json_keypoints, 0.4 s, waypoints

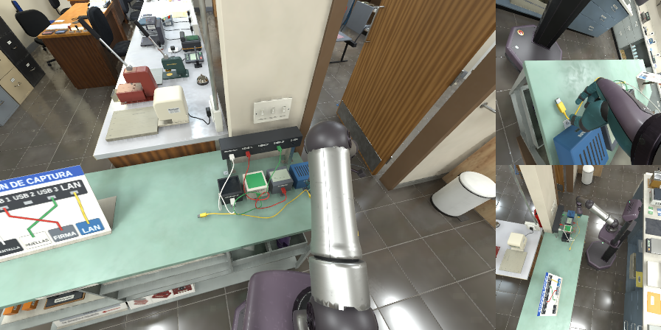R 547 -51 920, 24 12 -96, -86 49 -15, 13, tips 15 27 124, 15 67 126, 6 44 74, -10 40 66, -21 39 59. Base. Camera 19 166 1685, 63 10 -77, 16 -99 0
{"arm": {"points": [518.9, -65.2, 1035.8, 561.6, -59.2, 922.6, 533.0, -42.9, 917.6], "thumb": [14.9, 26.8, 124.4], "index": [15.1, 66.7, 125.6], "middle": [6.3, 43.6, 74.4], "ring": [-9.6, 40.4, 66.3], "little": [-20.8, 39.0, 59.4]}, "base": [0.0, 0.0, 0.000]}

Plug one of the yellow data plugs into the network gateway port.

{"arm": {"points": [563.9, -38.6, 1031.4, 564.7, -58.9, 912.0, 543.6, -33.7, 912.1], "thumb": [14.8, 27.3, 124.5], "index": [15.6, 67.1, 125.8], "middle": [5.5, 43.7, 74.6], "ring": [-9.7, 40.6, 66.3], "little": [-20.5, 39.0, 59.5]}, "base": [0.1, 0.0, 0.001]}
